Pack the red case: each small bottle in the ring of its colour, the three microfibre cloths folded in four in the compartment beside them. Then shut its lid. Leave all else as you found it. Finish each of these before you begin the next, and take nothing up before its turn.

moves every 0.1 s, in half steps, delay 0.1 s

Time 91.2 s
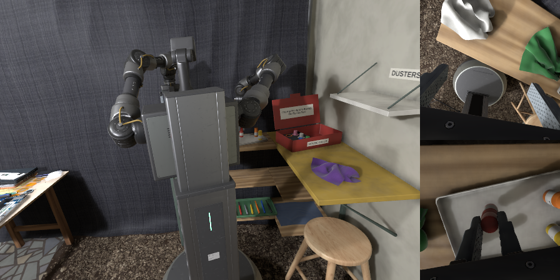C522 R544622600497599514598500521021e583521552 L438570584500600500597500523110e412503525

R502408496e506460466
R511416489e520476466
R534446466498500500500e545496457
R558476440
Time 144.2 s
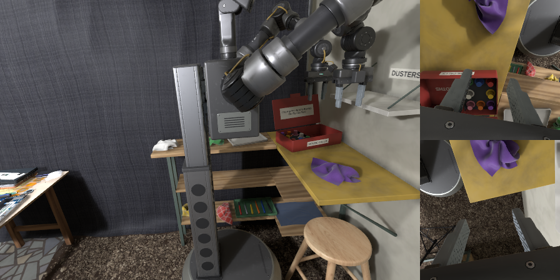C522 R620555440500600500600500497060e592468386 L620560500500600500400500503049e593463553

hold
R494496503
hold
hold
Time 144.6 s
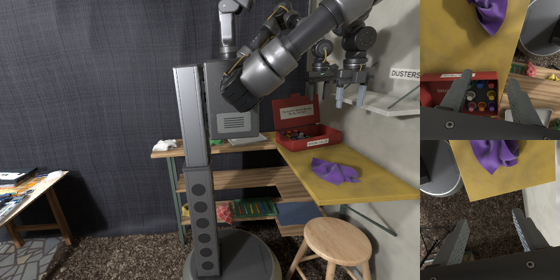C522 R619555439500600500600500496060e591468385 L620560499500600500400500504049e594463552

hold
hold
hold
hold
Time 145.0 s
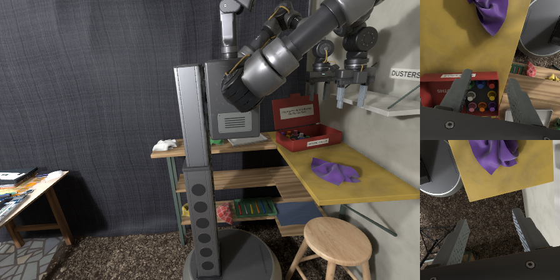C522 R620555439500600500600500496060e591468385 L620560499500600500400500504049e594463552

hold
hold
R502510500500498500500 L500510500500506498500 B500500500
R500522502500494500497 L498520500501514494500
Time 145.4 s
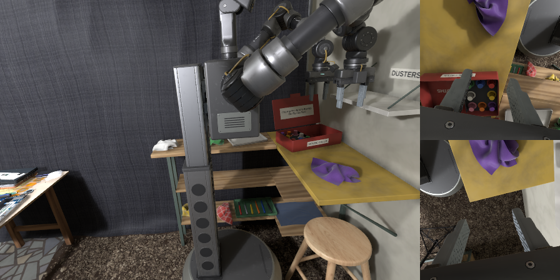C522 R620555439500600500600500496060e591468385 L620560499500600500400500504049e594463552

R500536504500490500500 L498532500501524490500
R503546504500490500500 L498540500500530486497
R505552505500488500500 L500546500500534484500
R503552506500488500496 L500546500500534484500
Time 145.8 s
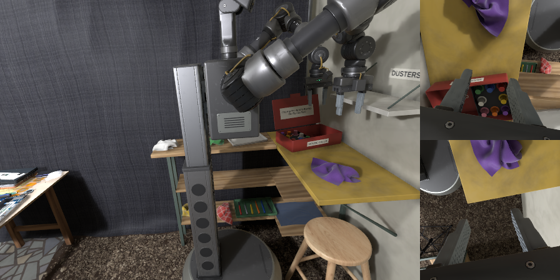C522 R620563440500600500600500503057e594472386 L620567499508600500403508522049e596465551

R501550506500488500500 L498546500500534486500
R501550506500488500500 L496546500500534486500e515518490
R501550506500488500500 L496546500502534484500
R503552506500488500496e519526510 L498546500502532484500
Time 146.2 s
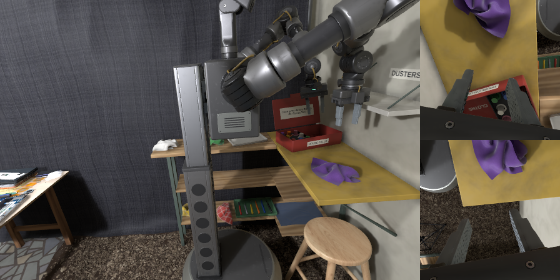C522 R620573441500600500599500512053e599479388 L620577499518598497412517545046e600469550

R503552504500488500500 L498546500500532484497
R503550504500486500500 L498546500500534486500
R503550506500486500500 L496544500500534486500e530548506
R503550506500488498497 L496544498500534486500e533558512
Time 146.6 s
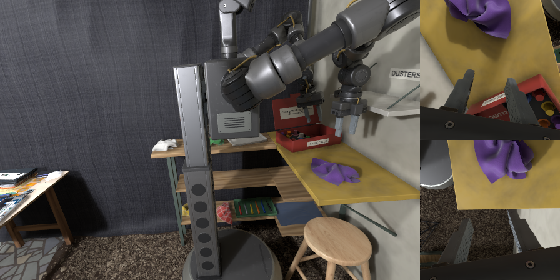C522 R621584442499600500598501521049e603485390 L619586499527596492427526564043e604475548

R502552504500488498500 L496546498500534484500e533562510
R502552504502488500500 L498546498500532484497
R503550506502488500500 L496546498502532484500
R503550506500488500496 L496544498502532484500
